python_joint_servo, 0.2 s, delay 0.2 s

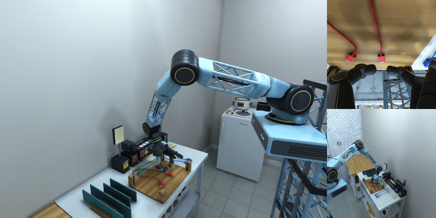R joints -23 71 -34 95 47 59 72, 615 12 57, -43 10 -90, -30 -95 4, 24, tips 0 -25 158, 30 125 157, 0 23 160, -30 123 158. Torso joints 756. Camera 382 921 710, 27 -92 -28, -96 -29 1
arm.servo_j([-0.409, 1.234, -0.592, 1.659, 0.815, 1.031, 1.258])
arm.gripper.move(0.024)
arm.move_thumb(0.000, -0.025, 0.158)
arm.move_index(0.030, 0.125, 0.157)
arm.move_middle(0.000, 0.023, 0.160)
arm.move_ring(-0.030, 0.123, 0.158)
torso.move(0.756)

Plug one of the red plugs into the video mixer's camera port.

arm.servo_j([-0.403, 1.247, -0.590, 1.653, 0.822, 1.031, 1.272])
arm.move_thumb(0.000, -0.024, 0.158)
arm.move_ring(-0.030, 0.125, 0.157)
